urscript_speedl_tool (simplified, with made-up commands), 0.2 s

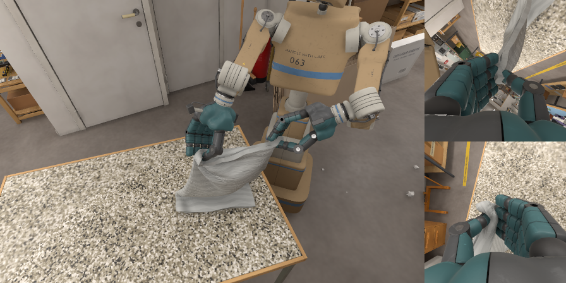R -48 635 534, -37 85 -38, -48 17 86, 3, tips 0 -17 178, 43 11 183, 14 11 183, -14 11 183, -43 11 183. L 207 610 576, -82 56 8, 33 59 -74, 2, tips 0 24 180, 43 -3 183, 14 -3 183, -14 -3 183, -43 -3 183. Camera 1049, -2 74 68, 100 3 0

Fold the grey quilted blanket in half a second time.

right: speedl(in_tool([0.114, -0.108, -0.152, 0.08, 0.31, 0.16]), a=5)
right: rq_move(255)
right: set_thumb([0.000, 0.000, 0.000])
right: set_index([0.000, 0.000, 0.000])
right: set_middle([0.000, 0.000, 0.000])
right: set_ring([0.000, 0.000, 0.000])
right: set_little([0.000, 0.000, 0.000])
left: speedl(in_tool([-0.162, -0.077, -0.137, -0.22, -0.37, 0.55]), a=5)
left: rq_move(255)
left: set_thumb([0.000, 0.000, 0.000])
left: set_index([0.000, 0.000, 0.000])
left: set_middle([0.000, 0.000, 0.000])
left: set_ring([0.000, 0.000, 0.000])
left: set_little([0.000, 0.000, 0.000])
